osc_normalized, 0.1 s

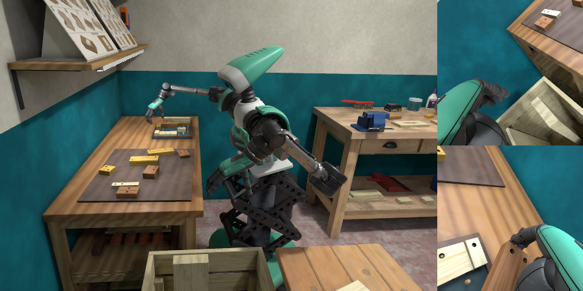R 489 -587 100, -1 1 -100, 87 49 -1, 78, tips 15 1 125, 23 93 126, 6 93 125, -10 42 56, -22 42 51. L 294 494 200, 1 -1 -100, -95 31 -2, 96, tips 15 12 123, 21 -106 124, 4 -106 125, -13 -107 122, -28 -104 102. Base. Camera 506 1199 649, -22 -90 -38, -97 23 3

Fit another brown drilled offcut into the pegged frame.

[-0.124, -0.103, -0.002, -0.001, -0.001, -0.102, -0.31, 0.000, 0.000, 0.000, 0.000, 0.000, 0.000, 0.000, 0.000, 0.000, 0.000, 0.000, 0.000, 0.000, 0.000, 0.000, 0.000, 0.000, 0.000, 0.000, 0.000, 0.000, -1.00, 0.000, 0.000, 0.000, 0.000, 0.000, 0.000, 0.000, 0.000, 0.000, 0.000, 0.000, 0.000, 0.000, 0.000, 0.000, 0.000, 0.000, 0.000]
